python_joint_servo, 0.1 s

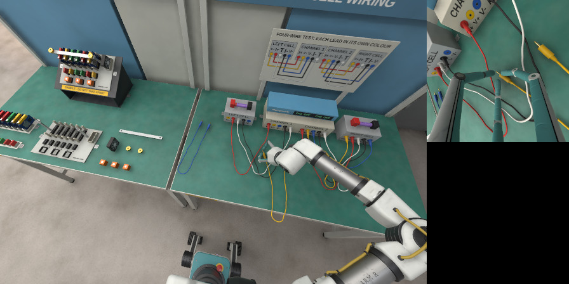R joints 129 52 -122 106 -99 49 40, 681 -175 29, 52 16 -84, -80 -26 -54, 17, tips 0 -15 200, 13 8 200, -13 8 199. Torso joints 193. Base. Camera 228 5 893, 47 10 -88, 20 -98 -1
arm.servo_j([2.245, 0.913, -2.124, 1.850, -1.723, 0.862, 0.700])
arm.gripper.move(0.017)
arm.move_thumb(0.000, -0.015, 0.200)
arm.move_index(0.013, 0.008, 0.200)
arm.move_middle(-0.013, 0.008, 0.199)
torso.move(0.193)
base.move(0.000, 0.000, 0.000)

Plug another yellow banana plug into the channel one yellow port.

arm.servo_j([2.260, 1.032, -2.127, 2.033, -1.976, 0.808, 0.887])
arm.gripper.move(0.019)
arm.move_index(0.014, 0.008, 0.200)
arm.move_middle(-0.014, 0.008, 0.199)
